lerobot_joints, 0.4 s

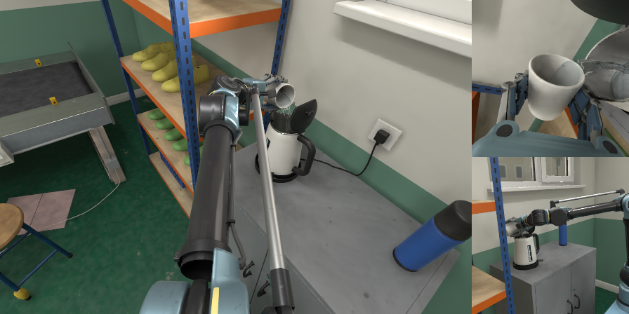R joints -53 7 96 -66 50 -28, 863 503 278, 94 9 -33, -30 -23 -93, 76. Camera 302 12 704, 44 54 -71, 80 -60 5
{"j1.pos": -52.8, "j2.pos": 7.3, "j3.pos": 95.7, "j4.pos": -65.6, "j5.pos": 50.1, "j6.pos": -27.9, "grip.pos": 63}

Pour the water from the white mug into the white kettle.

{"j1.pos": -52.0, "j2.pos": 5.5, "j3.pos": 97.1, "j4.pos": -68.0, "j5.pos": 46.0, "j6.pos": -18.3, "grip.pos": 54}
